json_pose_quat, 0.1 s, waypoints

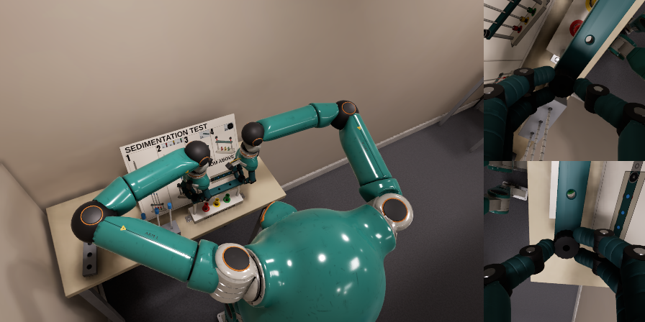R 368 39 1008, 0 0 -100, 96 28 0, 16, tips 0 -17 145, 12 16 146, -12 17 146. L 343 220 1008, 0 0 -100, -80 -60 0, 16, tips 0 17 145, 12 -17 146, -12 -16 146. Base. Camera -137 381 1888, 52 -33 -79, -37 -92 14
{"right": {"position": [0.368, 0.039, 1.008], "rotation": [0.001, -0.600, -0.800, 0.002], "gripper": 0.016, "thumb": [0.000, -0.017, 0.145], "index": [0.012, 0.016, 0.146], "middle": [-0.012, 0.017, 0.146]}, "left": {"position": [0.343, 0.220, 1.008], "rotation": [0.001, -0.896, 0.445, -0.002], "gripper": 0.016, "thumb": [0.000, 0.017, 0.145], "index": [0.012, -0.017, 0.146], "middle": [-0.012, -0.016, 0.146]}, "base": [0.000, 0.000, 0.000]}

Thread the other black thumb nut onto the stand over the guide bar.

{"right": {"position": [0.368, 0.038, 1.007], "rotation": [0.001, -0.854, -0.520, 0.004], "gripper": 0.001, "thumb": [0.000, -0.006, 0.141], "index": [0.012, 0.007, 0.143], "middle": [-0.012, 0.007, 0.143]}, "left": {"position": [0.342, 0.223, 1.008], "rotation": [0.000, -0.671, 0.741, -0.001], "gripper": 0.002, "thumb": [0.000, 0.005, 0.140], "index": [0.012, -0.008, 0.143], "middle": [-0.012, -0.006, 0.142]}}
